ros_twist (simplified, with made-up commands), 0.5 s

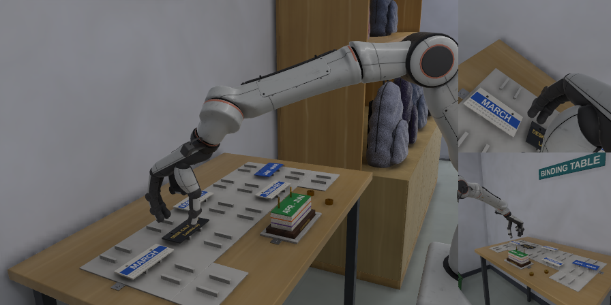R 705 287 105, -1 0 -100, 100 -5 -1, 63, tips 21 24 176, 34 109 178, 9 109 178, -14 57 94, -31 55 84. Base. Camera 137 1026 542, 47 -83 -30, -88 -48 -5

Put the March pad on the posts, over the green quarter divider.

twist: {linear: {x: 0.090, y: 0.130, z: -0.086}, angular: {x: -0.01, y: 0.01, z: 0.00}}
gripper: {position: 0.063}
thumb: {thumb_x: 0.000, thumb_y: 0.000, thumb_z: 0.000}
index: {index_x: 0.000, index_y: 0.000, index_z: 0.000}
middle: {middle_x: 0.000, middle_y: 0.000, middle_z: 0.000}
ring: {ring_x: 0.000, ring_y: 0.000, ring_z: 0.000}
little: {little_x: 0.000, little_y: 0.000, little_z: 0.000}
cmd_vel: {linear: {x: 0.000, y: 0.000}, angular: {z: 0.000}}
